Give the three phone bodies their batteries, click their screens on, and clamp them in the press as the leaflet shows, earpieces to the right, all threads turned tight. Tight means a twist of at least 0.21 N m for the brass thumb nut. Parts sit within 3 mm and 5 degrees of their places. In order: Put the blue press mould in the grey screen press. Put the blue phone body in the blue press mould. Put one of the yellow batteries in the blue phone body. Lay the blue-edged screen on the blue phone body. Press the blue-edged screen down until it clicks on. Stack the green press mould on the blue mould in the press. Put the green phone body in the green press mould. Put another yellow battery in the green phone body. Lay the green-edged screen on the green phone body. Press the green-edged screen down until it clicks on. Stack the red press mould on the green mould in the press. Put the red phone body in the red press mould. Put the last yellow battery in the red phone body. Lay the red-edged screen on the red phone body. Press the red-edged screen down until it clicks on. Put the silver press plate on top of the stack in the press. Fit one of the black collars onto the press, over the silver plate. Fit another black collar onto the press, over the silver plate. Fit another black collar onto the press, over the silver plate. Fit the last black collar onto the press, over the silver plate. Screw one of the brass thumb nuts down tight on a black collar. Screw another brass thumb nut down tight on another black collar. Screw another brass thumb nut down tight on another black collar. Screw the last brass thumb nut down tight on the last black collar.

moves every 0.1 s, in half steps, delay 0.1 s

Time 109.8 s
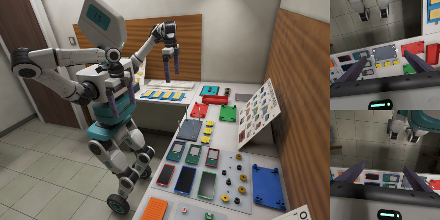C530 R442607441500600500540500592128e374534410 L503593502500600500540500592128e487538574

hold
B504500504
B513500515
B526501530
B538502544
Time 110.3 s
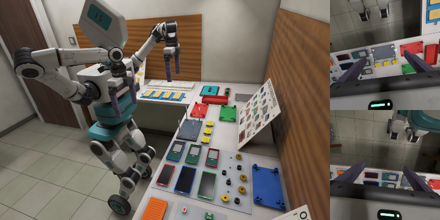C530 R445607441500600500539500592128e378534409 L505593503500600500539500592128e488538575

R506502501 L507504503 B548502556
B555503564
B560504570
R502500502 B561504572
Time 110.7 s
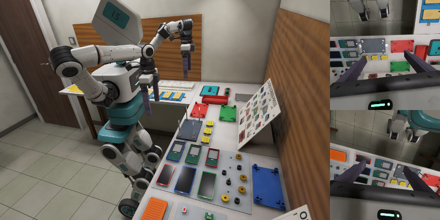C530 R476607444500600500523500597128e415534401 L526593514500600500523500597128e497539583

L500500502 B560504571
B556504566
B550503558
B540502547
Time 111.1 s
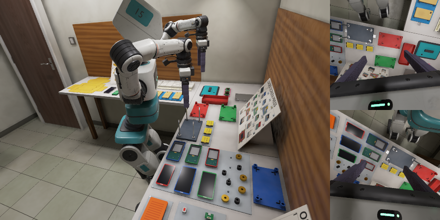C530 R521607457500600500500500600128e465534400 L552593537500600500500500600128e507539595

B529501534
L496498497 B516500520
R495498497
hold
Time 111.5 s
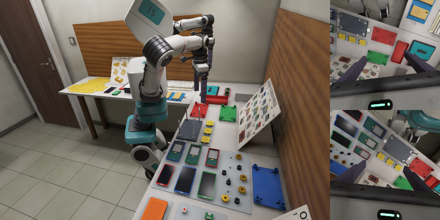C530 R536607465500600500491500600128e491534404 L560593547500600500491500600128e511539602

hold
hold
hold
hold
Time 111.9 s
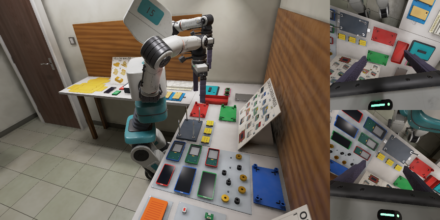C530 R535607464500600500491500600128e490534404 L560593547500600500491500600128e511539602

hold
hold
R503498497500502500500
R509494490500506498500
R515490481503512495500
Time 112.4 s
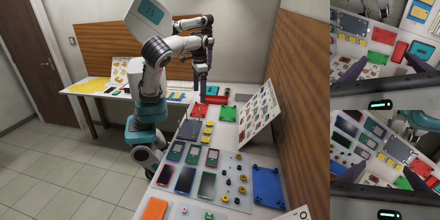C530 R535607464500600500491500600128e491534404 L560593547500600500491500600128e511539602

R521486472504518493500e477508484
R526482461504524491500e471508483
R529480454504528491500e468514478
R532478442507532489500e465520473
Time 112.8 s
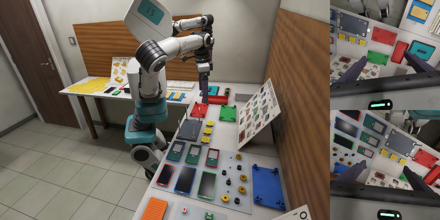C530 R541603456506600503507497600128e486536400 L560593547500600500491500600128e511538602

R533478432509536490500e462526470
R531478423511540490500e460530468
R530482419512544491500e461536466
R527486412512546491500e461542466
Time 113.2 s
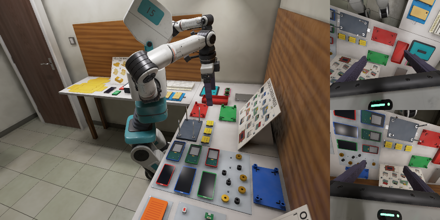C530 R547599443514599507530489595128e478542393 L560593547500600500491500600128e511539602

R523494405514548493500e463548467
R519504404516548493500e467556465
R516516405517548496500
R513528409518546500500
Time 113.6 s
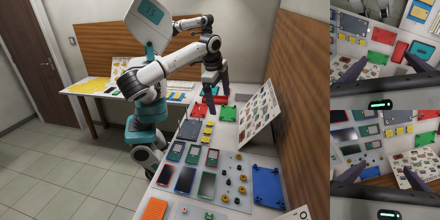C530 R552598421524596514563474573128e470553385 L560593547500600500491500600128e511539602

R512538416519544505500e492568471
R513548427519542507500e502572474
R515558438518540510500e511570478
R516564448517536514500e521566482
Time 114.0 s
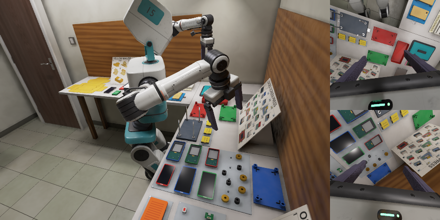C530 R555607404527594521583466544128e468569379 L560593546500600500491500600128e511538602

R522568460515532516500e528564486
R525570473511528515500e535560490
R526566484507526516500e545550494
R529560490504522517500e552540498
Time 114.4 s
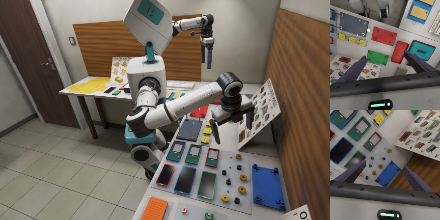C530 R560622396522594526594473519128e474582375 L560593546500600500491500600128e511539602

R530556495500520518500
R531550499496518518500
R531542501494516517500e553518509 Le500500502
R531532501490514514500e549506510
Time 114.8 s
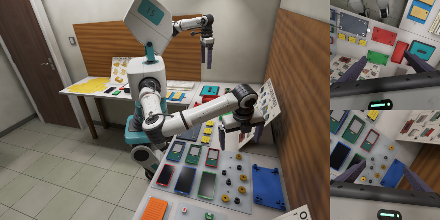C530 R566632395513596524599485506128e485590376 L560593547500600500491500600128e511539602

R531522499487514513500e551498512 Le502500500
R527518498487512511500e546496513
R524510493486512509500e538492511 Le501500502
R520506492484510507500e534488512 Le501502502
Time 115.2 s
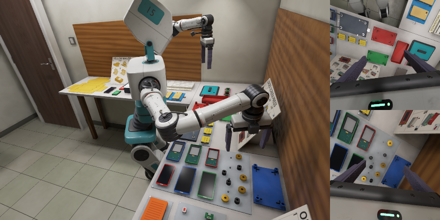C530 R573638395504599515600496496128e496591378 L560593547500600500491500600128e511538602

R520500492486508505500e530488513
R516498492486508505500e524486512
R512496491489508504500
R510494492491506502500
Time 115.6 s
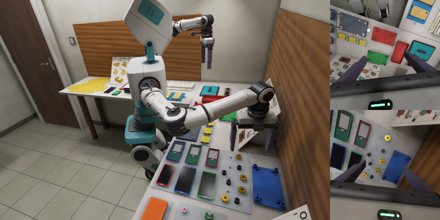C530 R577638393501600504599500490128e503588381 L560593547500600500491500600128e511539602

R507496496494504501500
R503498497496502501500
hold
hold
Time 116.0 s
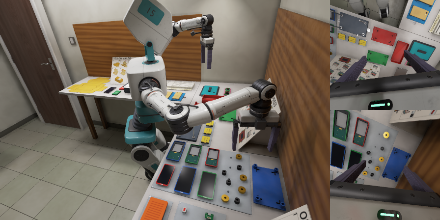C530 R578637392500600500599500487128e505587382 L560593547500600500491500600128e511539602

hold
hold
R500500500
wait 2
R500484498498500500460
R503474495496502499460
R511488486494506501460
R520514478489510504500
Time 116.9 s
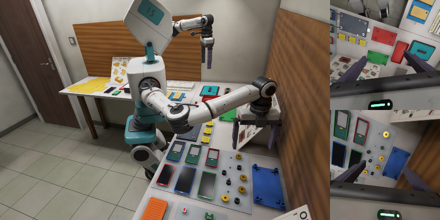C530 R578634392500600499599500486128e506587383 L560593547500600500491500600128e511539602

R526544469485514505460
R532564462483516504460e529506515
R536574459481516504460e536508521
R537576457479518503466e541514526
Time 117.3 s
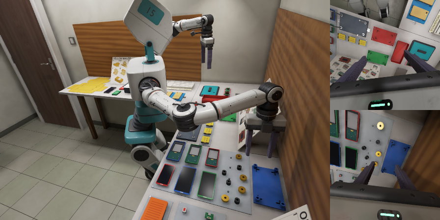C530 R583642385496599489597501477058e512587386 L560593547500600500491500600128e511539603

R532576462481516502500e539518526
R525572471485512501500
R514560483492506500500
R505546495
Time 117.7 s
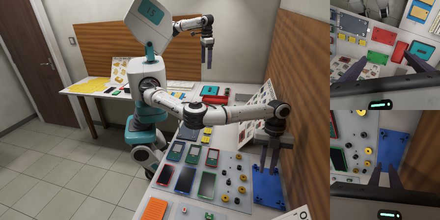C530 R590659377491597477594500465024e521591391 L560593547500600500491500600128e511539602

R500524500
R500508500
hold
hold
